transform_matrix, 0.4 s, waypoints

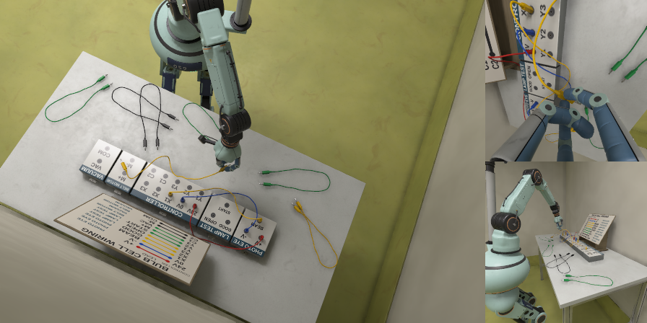R 531 203 179, 28 -5 -96, -71 66 -24, 17, tips 0 27 99, 7 0 144, -15 5 146. Base. Camera 946 158 1531, -31 8 -95, -9 99 11
matrix: -0.648 -0.710 0.276 0.531 -0.747 0.663 -0.050 0.203 -0.147 -0.239 -0.960 0.179; gripper: 0.017; thumb: 0.000 0.027 0.099; index: 0.007 0.000 0.144; middle: -0.015 0.005 0.146
base: 0.000 0.000 0.000

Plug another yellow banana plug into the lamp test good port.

matrix: -0.559 -0.560 0.612 0.596 -0.810 0.526 -0.259 0.246 -0.177 -0.640 -0.747 0.169; gripper: 0.003; index: -0.001 -0.002 0.139; middle: -0.009 0.004 0.144
